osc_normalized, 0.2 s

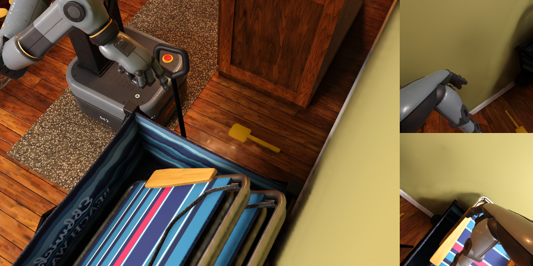R 464 -396 869, 0 0 -100, 100 0 0, 71, tips 17 -13 122, 29 105 124, 6 44 80, -13 40 69. L 580 99 862, 0 0 -100, -100 0 0, 96, tips 17 13 122, 29 -106 123, 6 -107 125, -18 -107 121. Camera 892 -837 1616, -27 44 -86, 86 50 -2

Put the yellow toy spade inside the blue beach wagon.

[0.000, 0.000, 0.000, 0.000, 0.000, 0.000, -0.46, 0.000, 0.000, 0.000, -0.001, -0.007, 0.007, 0.000, 0.002, -0.027, 0.002, 0.000, -0.009, 0.000, 0.000, 0.000, 0.000, 0.000, 0.000, -1.00, 0.000, 0.000, 0.000, 0.000, 0.000, 0.000, 0.000, 0.000, 0.000, 0.000, 0.000, 0.000]
